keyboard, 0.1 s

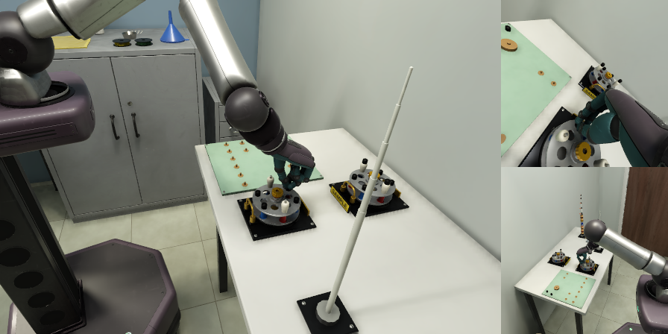R 104 423 547, 2 100 1, 92 -2 39, 0, tips 15 42 124, 24 51 125, 6 49 123, -10 41 61, -21 40 55. Base. Camera 486, 2 57 82, 100 -4 0

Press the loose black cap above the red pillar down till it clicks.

-
